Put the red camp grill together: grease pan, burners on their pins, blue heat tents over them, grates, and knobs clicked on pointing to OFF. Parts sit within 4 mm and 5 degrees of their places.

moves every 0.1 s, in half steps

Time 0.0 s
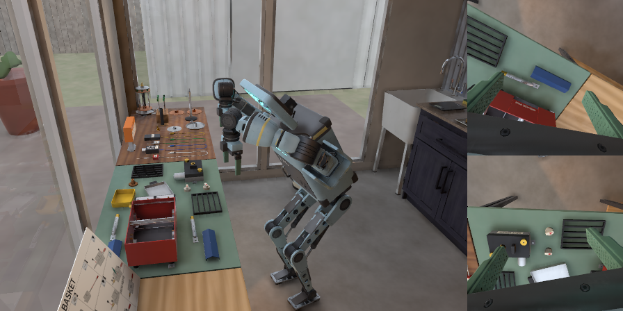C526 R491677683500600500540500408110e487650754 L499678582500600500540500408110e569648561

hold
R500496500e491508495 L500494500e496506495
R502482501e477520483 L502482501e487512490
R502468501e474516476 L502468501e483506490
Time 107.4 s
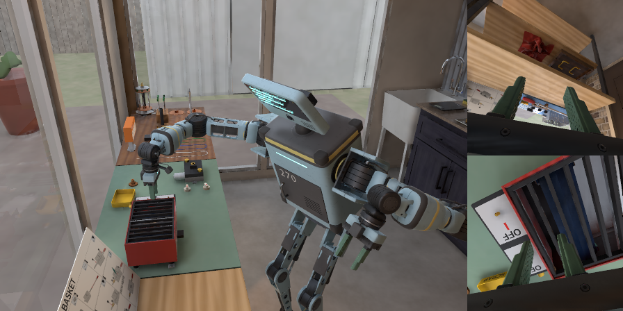C526 R413717590500600501496501400035e458658655 L583689456455586477545500411055e678672482

R554506587499534497500
R552506584500532500500
R549506580500530500500
R548506582499532497500
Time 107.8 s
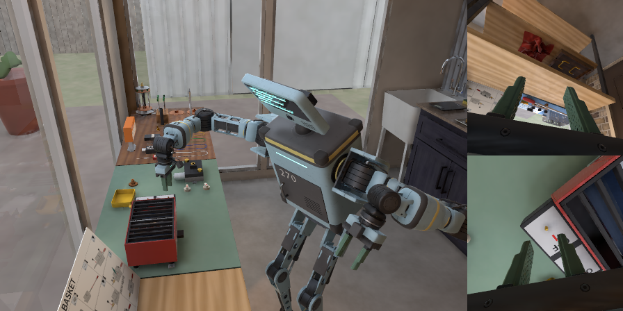C526 R426718611500600500468500405035e466660677 L583689456455586477545500411055e678672482

R549508585501532498500
R551512586500532500500
R553514587500532500500
R551518586501532498500
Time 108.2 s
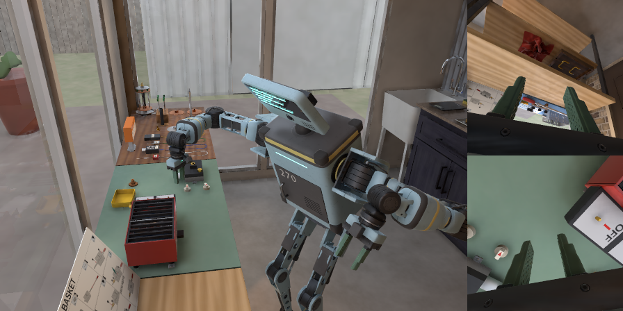C526 R437721630499600500446500416035e479664695 L583689456455586477545500411055e678672482

R549522580499532497500
R547526579500530500500
R549530585500532500500e582522557 Le499500502
R551532586500532500500
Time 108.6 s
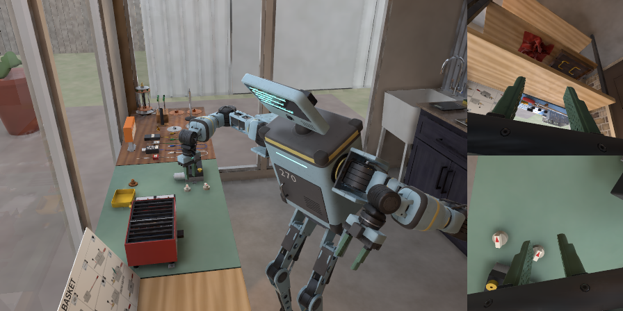C526 R446726647500600500429500429035e496668709 L583689456455586477545500411055e678672482

R552532584500532500500
R550534583501532498500
R544536577500528500500e588512531
R536540563500524500500e570516518
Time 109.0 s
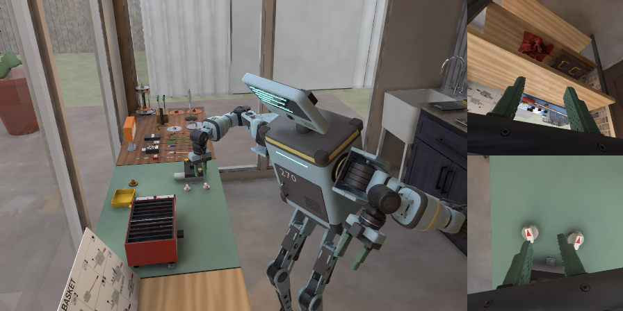C526 R458733665500600500414500449035e516671718 L583689457455586477545500411055e678672482

R524540543500516500500 Le500498500
R514536524500508500500
R506528510500504500500
R503520504
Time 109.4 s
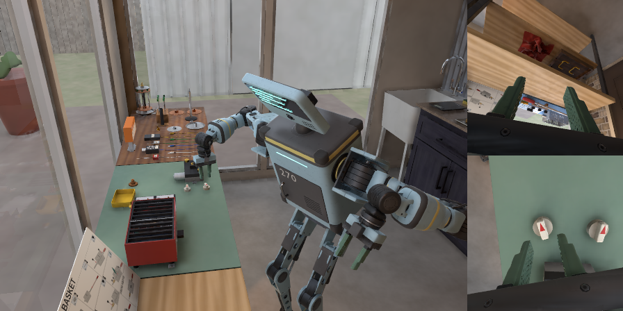C526 R463742674500600500409500459035e522671719 L583689456455586477545500411055e678672482

R500506500
hold
hold
R501508498500498500493e498506499
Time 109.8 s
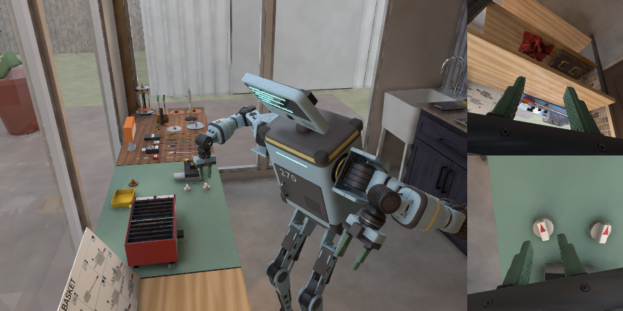C526 R463743674500600500409500459035e522671719 L583689456455586477545500411055e678672482

R501518498500496500500e497508498
R503530499500494500500e493506496
R505538498501494498500
R504536497500496500500
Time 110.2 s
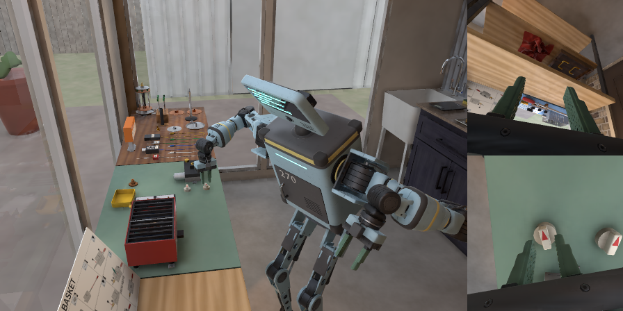C526 R463750673500600500411500455028e521672719 L583689456455586477545500411055e678673482

R501534498
R500526500
R500514500
hold
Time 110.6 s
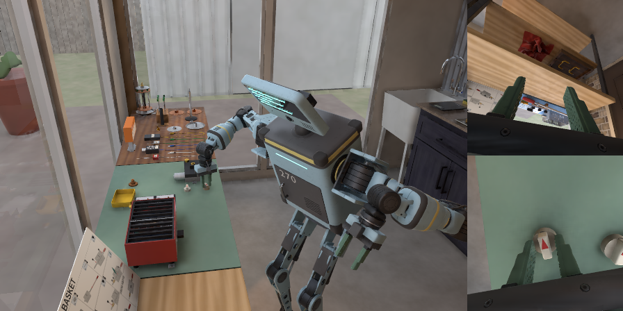C526 R463755673500600500411500455028e519672719 L583689456455586477545500411055e678673482

hold
R500500500
hold
R500500500500500500472
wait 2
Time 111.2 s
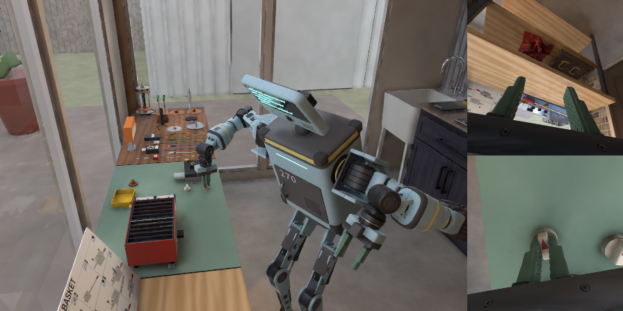C526 R463755673500600500411500455011e519672718 L583689456455586477545500411055e678673482

hold
R500498500
R500488500
R500474500
R500452500e516500504
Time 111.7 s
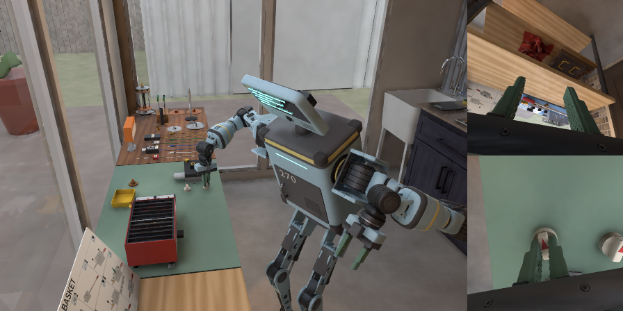C526 R463752673500600500411500454011e520671719 L583689456455586477545500411055e678673482

R498432499500502500500e520504504
R492416489500510500500e504500500
R485414473501522498500e481498496
R472428455500538500500e452498487
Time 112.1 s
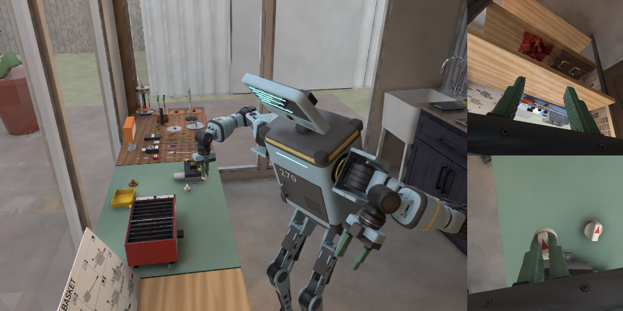C526 R462735670500600500407500462011e521671719 L584689457455586477545500411055e678672482

R461448439500550500500e428498478
R455464429500560500500
R453470421500568500500
R450472417498570499500
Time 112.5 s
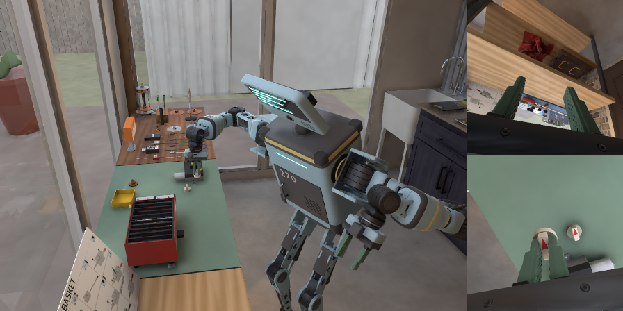C526 R454726657500600500400500499011e503669713 L583689457455586477545500411055e678672482

R450472417498570499500
R452474418500570500500
R451474420500570500500
R451476420500570500500
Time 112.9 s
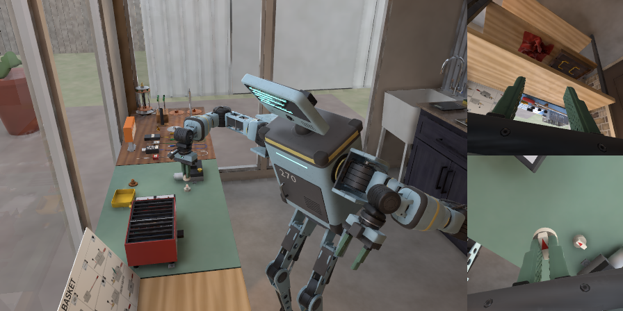C526 R441719637501600500417500556011e484665700 L583689456455586477545500411055e678672482

R450482417500570500500e431474432
R446490415499572502500
R446494415499574502500
R457502426500564500500
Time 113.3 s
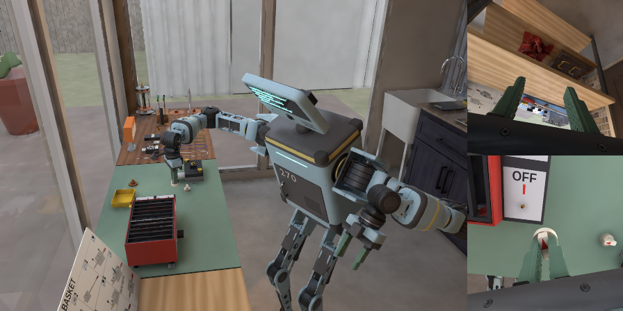C526 R430716618501600500459500591011e469660683 L583689456455586477545500411055e678672482

R466502442499548502500
R477502464499532502500
R487502482500520500500
R495502493
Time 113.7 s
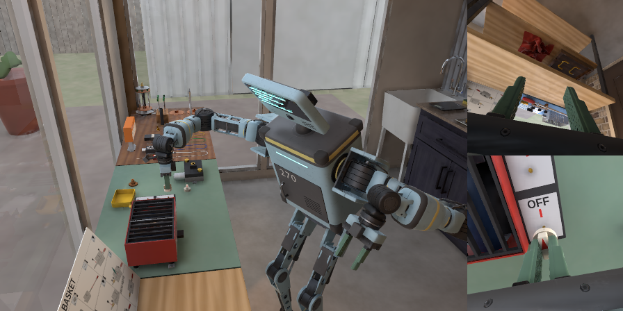C526 R424717609500600500484500599011e464659674 L583689456455586477545500411055e678672482

R499500497500502500500
hold
hold
R500510500
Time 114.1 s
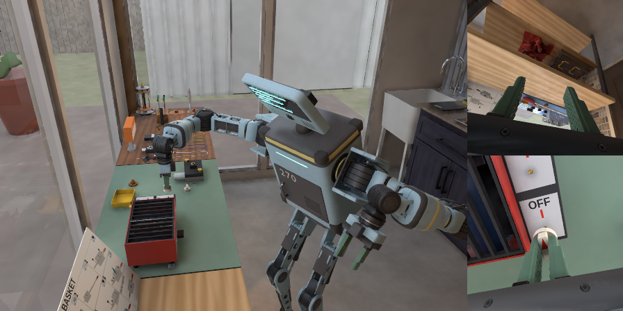C526 R424717608500600500486500599011e464659674 L583689456455586477545500411055e678672482

R500520500
R502526501500498500500
R502530501e500500500
R502530501
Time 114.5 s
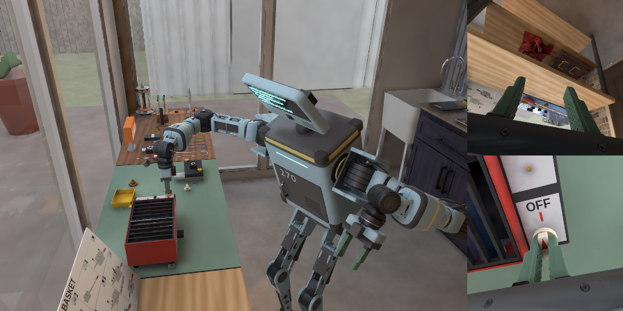C526 R424722608500600500486500599011e464660674 L583689456455586477545500411055e678672482

R500524500
R500522500
R500522500
R500524500
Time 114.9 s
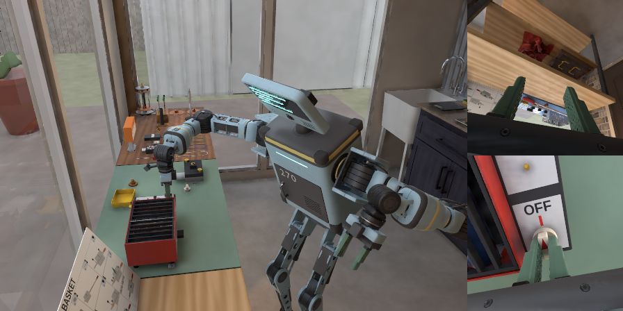C526 R424727608500600500486500599011e464661673 L583689456455586477545500411055e678672482

R500522500
R502524501
R502528501500500500500
R502528501
hold
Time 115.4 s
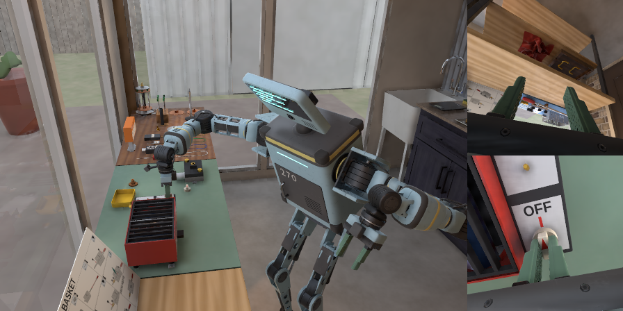C526 R424728608499600500486500599011e464662673 L584689457455586477545500411055e678672482

hold
R502520501
R502514501
R502506501
R502498501
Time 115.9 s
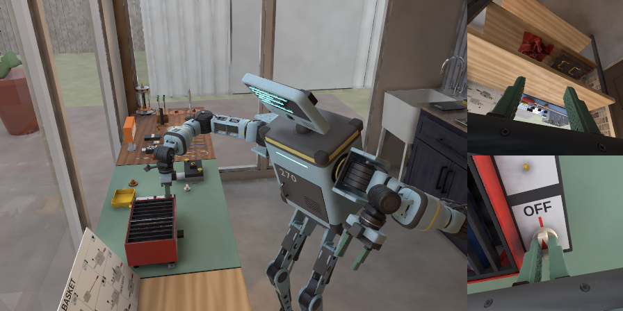C526 R424728608500600500486499599011e464662673 L584689456455586477545500411055e678672482

hold
R503496499
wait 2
R502500501
hold
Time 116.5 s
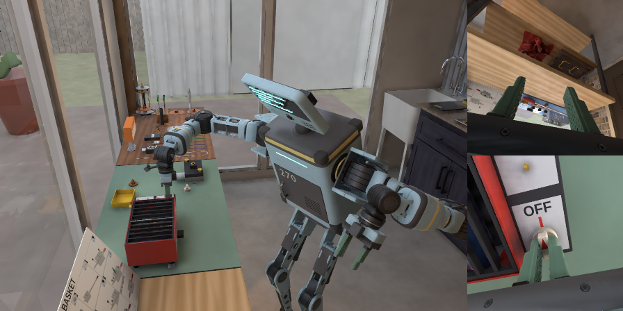C526 R424728608500600500486500599011e464662673 L583689456455586477545500411055e678672482

hold
hold
R500500500
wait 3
R500500500500500500515
hold
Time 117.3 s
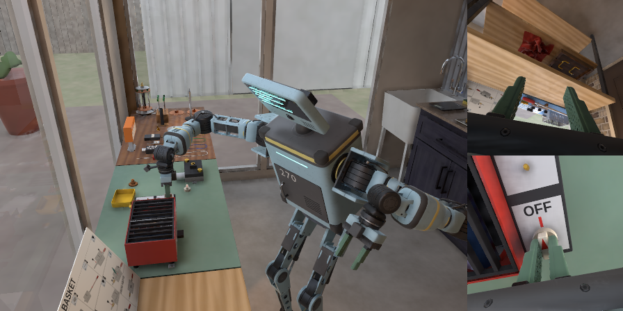C526 R424728608500600500486500599018e464662673 L583689456455586477545500411055e678672482

hold
hold
R500496500
R502482501
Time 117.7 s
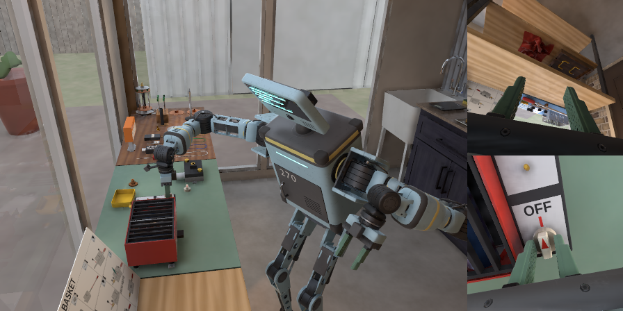C526 R424728608500600500486500599026e464662673 L583689456455586477545500411055e678672482

R503468504500496500509
R505458516500488500500
R507454533500478500500
R511470554500466500500
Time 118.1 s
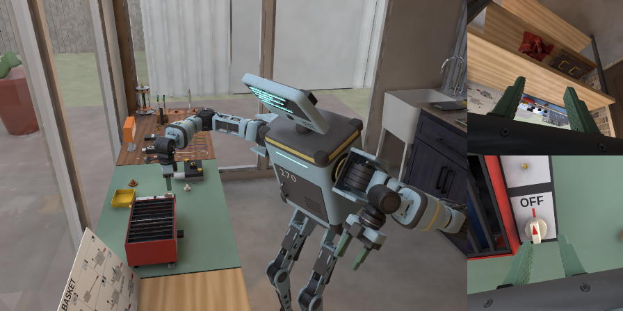C526 R425719614500600500473500596035e466660677 L583689456455586477545500411055e678672482

R515488572500454500500
R518508590500442500500
R520524600500434500500
R521534606500432500500
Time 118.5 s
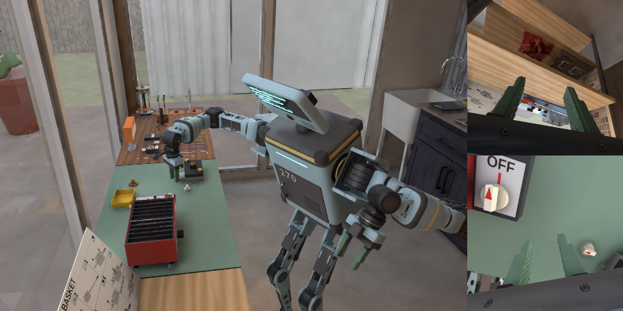C526 R429721634500600500433500575035e476663692 L583689456455586477545500411055e678672482

R521536606502432501500
R522540604502432501500
R522544604500432500500
R521546594501438498500e559516542 Le499500502
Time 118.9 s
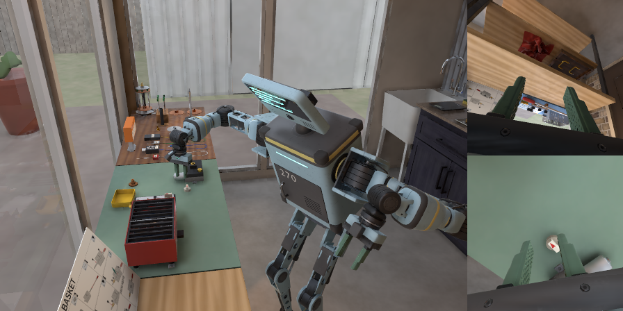C526 R435731657500600500406500533035e491666706 L583689456455586477545500411055e678672482

R517546580503446499500
R511546559500458500500
R508546543500472500500
R503536523500486500500
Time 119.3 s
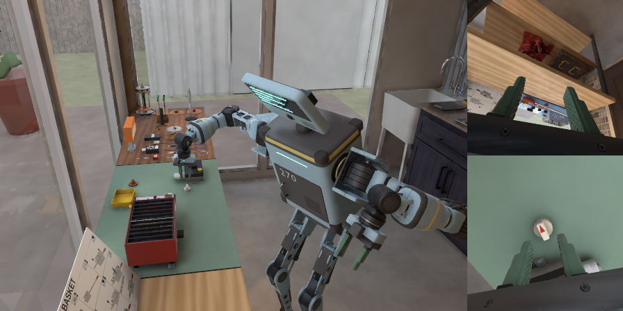C526 R437740669500600500400500507035e499668711 L583689456455586477545500411055e678672482

R501526507
hold
hold
R500500500
hold
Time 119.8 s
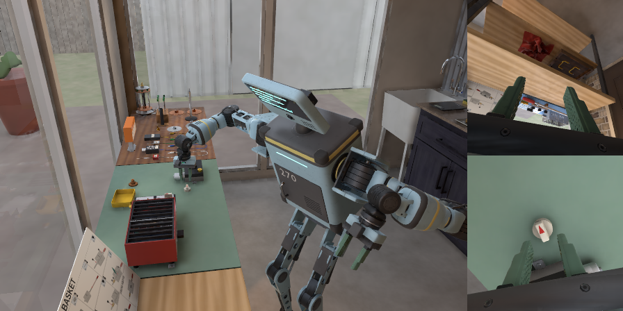C526 R437743670500600500400500505035e499668711 L583689456455586477545500411055e678672482

R500502500500498500493
R503508499500492500500
R504518497502486501500
R505530498502482501500
